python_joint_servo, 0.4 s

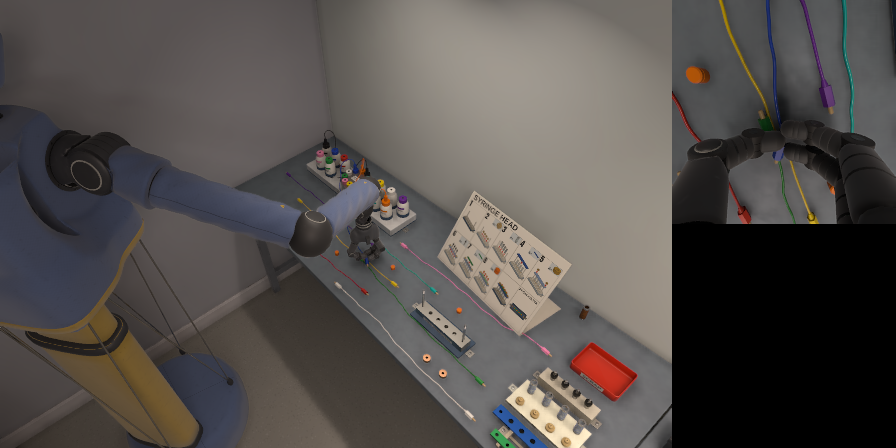R joints -11 72 -9 82 -67 -15 140, 462 -817 15, -1 1 -100, 48 -88 -1, 0, tips 0 -10 159, 15 5 160, -15 10 162. Torso joints 926. Base. Camera -709 -1126 1402, 67 24 -70, 23 -97 -10
arm.servo_j([-0.190, 1.251, -0.161, 1.431, -1.175, -0.265, 2.446])
arm.gripper.move(0.000)
arm.move_thumb(0.000, -0.010, 0.159)
arm.move_index(0.015, 0.005, 0.160)
arm.move_middle(-0.015, 0.010, 0.162)
torso.move(0.926)
base.move(0.000, 0.000, 0.000)

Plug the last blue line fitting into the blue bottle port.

arm.servo_j([-0.151, 1.246, -0.172, 1.362, -1.179, -0.246, 2.387])
arm.move_thumb(0.000, -0.005, 0.156)
arm.move_index(0.015, 0.002, 0.159)
arm.move_middle(-0.015, 0.004, 0.158)
